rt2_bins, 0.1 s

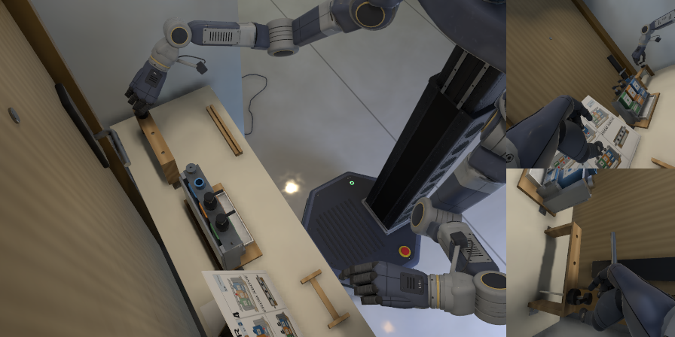R 643 -443 164, 46 -37 -81, 63 78 0, 21, tips 15 21 124, 15 72 125, 6 43 75, -10 41 66, -22 39 60. L 438 262 252, 44 -37 -82, -62 53 -58, 26, tips 15 -18 125, 15 -76 125, 6 -43 74, -10 -40 66, -21 -39 60. Base. Camera 707 345 1058, -23 -44 -87, -87 49 -1

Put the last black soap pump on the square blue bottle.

0 128 128 128 128 128 128 219 128 133 128 128 124 128 128 128 128 128 128 128 128 128 128 128 128 128 128 128 128 185 128 128 128 128 128 128 128 128 128 128 128 128 128 128 128 128 128 128
